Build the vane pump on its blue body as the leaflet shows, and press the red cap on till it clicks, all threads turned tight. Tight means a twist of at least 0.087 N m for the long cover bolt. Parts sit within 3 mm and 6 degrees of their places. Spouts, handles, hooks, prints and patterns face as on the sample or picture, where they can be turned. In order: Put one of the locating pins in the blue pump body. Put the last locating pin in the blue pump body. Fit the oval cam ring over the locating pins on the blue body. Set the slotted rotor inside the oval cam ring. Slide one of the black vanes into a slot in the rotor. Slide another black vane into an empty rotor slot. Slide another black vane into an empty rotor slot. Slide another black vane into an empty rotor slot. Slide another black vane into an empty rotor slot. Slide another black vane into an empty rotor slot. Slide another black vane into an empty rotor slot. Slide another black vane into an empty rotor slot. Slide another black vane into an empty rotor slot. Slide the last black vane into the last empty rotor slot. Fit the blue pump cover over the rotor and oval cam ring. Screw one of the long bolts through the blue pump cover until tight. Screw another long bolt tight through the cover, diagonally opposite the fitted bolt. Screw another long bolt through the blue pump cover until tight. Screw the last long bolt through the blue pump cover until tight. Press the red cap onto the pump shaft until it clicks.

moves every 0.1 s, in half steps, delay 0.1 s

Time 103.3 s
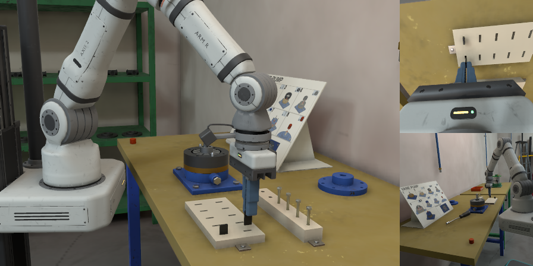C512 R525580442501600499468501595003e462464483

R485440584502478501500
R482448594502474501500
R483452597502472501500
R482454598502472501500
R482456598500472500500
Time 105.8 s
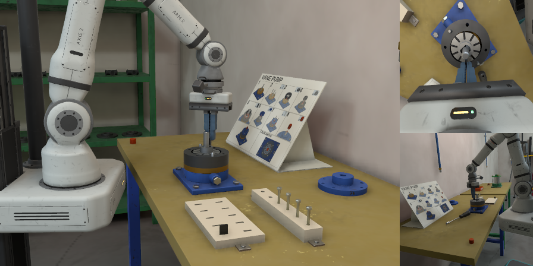C512 R507567538501600499405501530003e437451518

R498502499
R500504500
R500506500
R500510500
R498516499
R500520500
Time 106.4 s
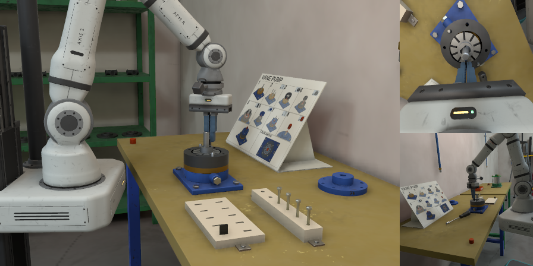C512 R507568538501600499405501531003e438451518

R500520500
R500518500
R500510500
hold
hold
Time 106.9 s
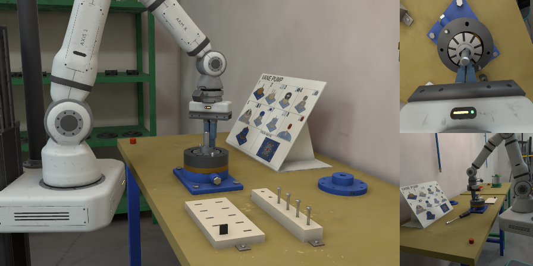C512 R507573538501600499405501531003e441452519

R500500500500500500517
hold
R500498500
hold
R500496500
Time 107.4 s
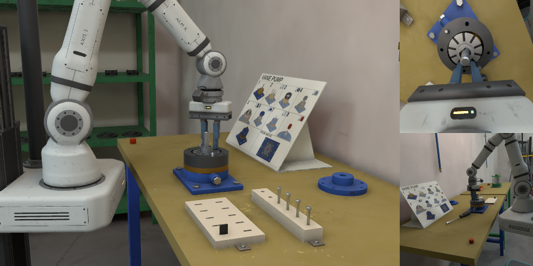C512 R507573538501600499405501531020e441452519

R500482500
R501462498
R500436493500502500500
R500414483502504501500
R501408461502510501500
